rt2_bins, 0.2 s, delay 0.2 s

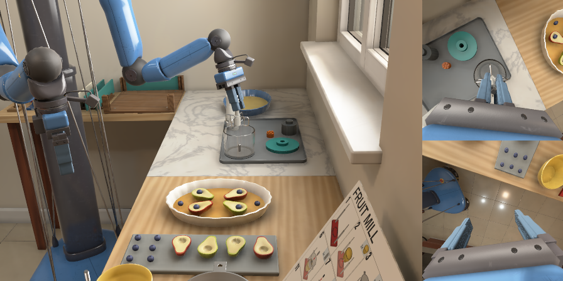R 610 -99 233, 2 1 -100, 100 -9 2, 94. L 381 501 175, 31 11 -94, 34 -94 0, 13. Base. Camera 1608 -216 671, -82 41 -40, 46 88 -5

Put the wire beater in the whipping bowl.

0 128 128 128 128 128 128 0 128 128 125 128 128 128 255 128 128 128
